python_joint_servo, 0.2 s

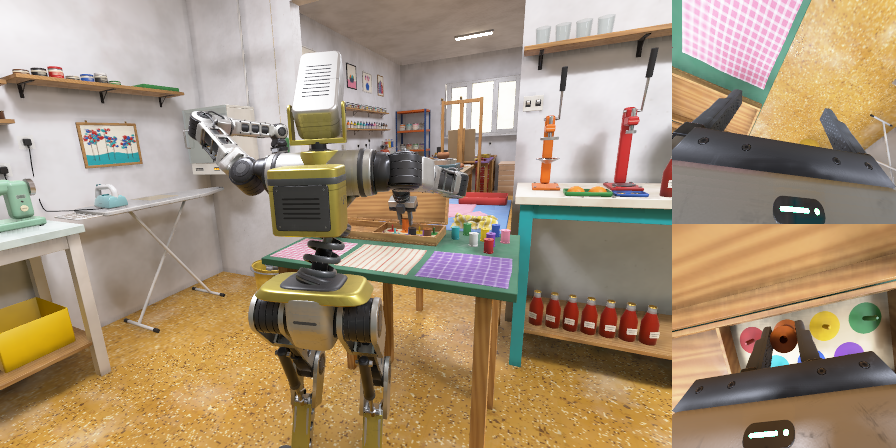R joints 74 31 -79 78 -126 77 61, 607 -192 50, 41 -10 -91, -23 -97 0, 31. L joints -34 130 42 104 121 -83 38, 413 280 243, 0 0 -100, 0 100 0, 110. Torso joints 364. Base. Camera -854 -284 399, 94 26 -23, 26 -97 -5
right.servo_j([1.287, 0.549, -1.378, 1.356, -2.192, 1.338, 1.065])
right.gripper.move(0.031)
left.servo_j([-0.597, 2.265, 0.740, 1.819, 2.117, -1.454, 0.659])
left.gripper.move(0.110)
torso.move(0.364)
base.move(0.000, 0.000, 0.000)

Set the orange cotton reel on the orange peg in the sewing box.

right.servo_j([1.281, 0.548, -1.380, 1.352, -2.197, 1.331, 1.065])
right.gripper.move(0.026)
